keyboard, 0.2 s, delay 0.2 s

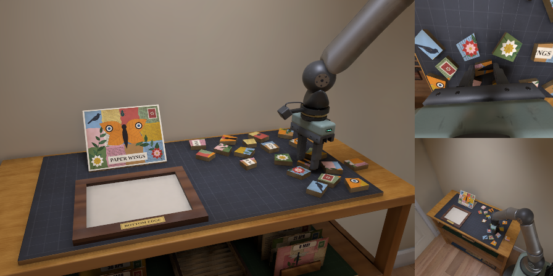R 269 416 820, 0 100 0, -44 0 90, 43. Base. Camera 449, 1 40 92, 100 -1 0

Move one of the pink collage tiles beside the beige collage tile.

> r1 z15
